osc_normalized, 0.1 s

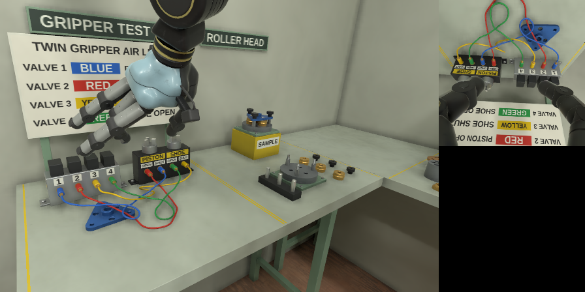R 744 -82 220, 49 -29 -82, 50 87 -1, 75, tips 0 -50 176, 30 124 157, 0 48 178, -30 125 157. Camera 418 326 369, 37 -87 -33, -91 -41 5

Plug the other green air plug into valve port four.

done
